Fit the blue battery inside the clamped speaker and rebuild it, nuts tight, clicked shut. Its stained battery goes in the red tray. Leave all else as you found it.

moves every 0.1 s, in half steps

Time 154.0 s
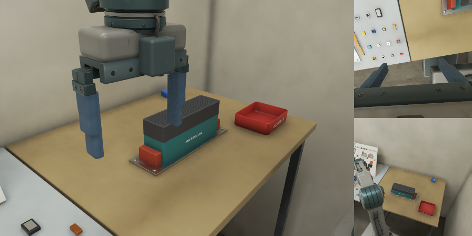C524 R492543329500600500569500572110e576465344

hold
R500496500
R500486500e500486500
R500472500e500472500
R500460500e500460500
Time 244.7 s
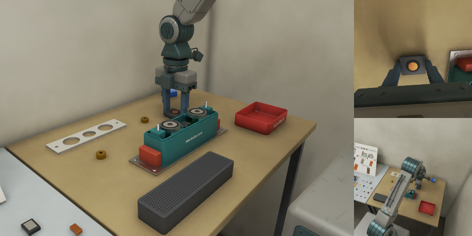C524 R499583440500600500579500439052e547463402

R500506497
R499506499
hold
R500500500
hold
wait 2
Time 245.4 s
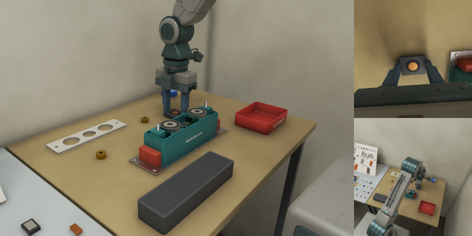C524 R499584440500600500579500439052e547463402

R500500500500500500514
hold
hold
hold
hold
R499480499
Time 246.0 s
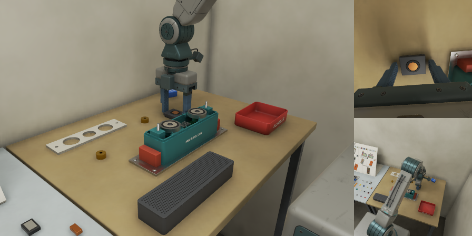C524 R499584440500600500579500439066e547463402

R500456497
R499428480
R499414460500500500497
R496428425
R496458395
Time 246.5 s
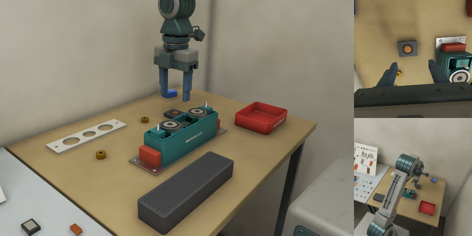C524 R499567431500600500579500439066e552451392

R497480380500500500500
R495484378
R497486380500500500497e508466442
R496486384499500499496
R497490407
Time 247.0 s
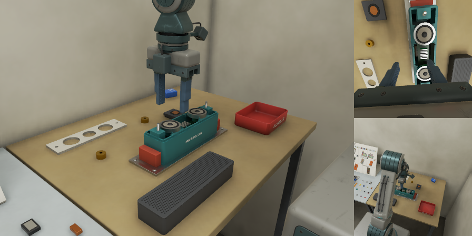C524 R498562399500600501579500439059e554441374

R498492435
R499496466
hold
R499500499
R500500500
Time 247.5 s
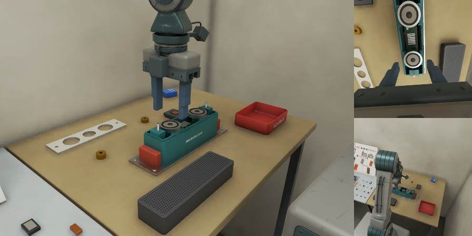C524 R498561390500600500579500439059e554439370

hold
R500516500
R500536500
R500542500
R500532500
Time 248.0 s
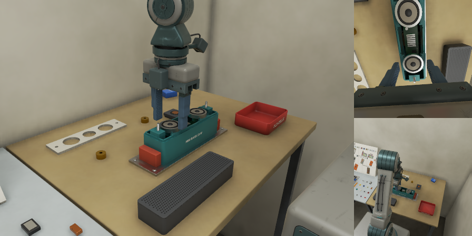C524 R498567390501600500579500439059e551441372

R500518500
R500508500
hold
R500500500499500501478
hold
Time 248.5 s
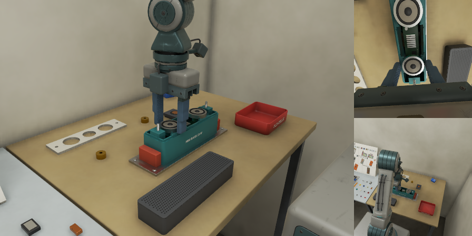C524 R498569390500600500579500439054e550442373

hold
hold
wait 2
R500472500501500499490
R500440500
R498406496501500501500
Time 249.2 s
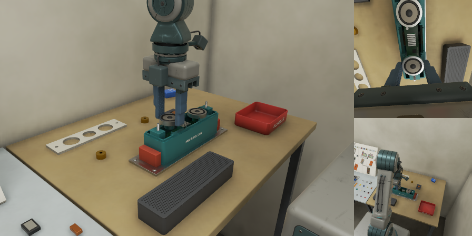C524 R498566390500600500579500439045e553440370

R491398489
R466442460
R441504429
R427548414e435530497
R432566415
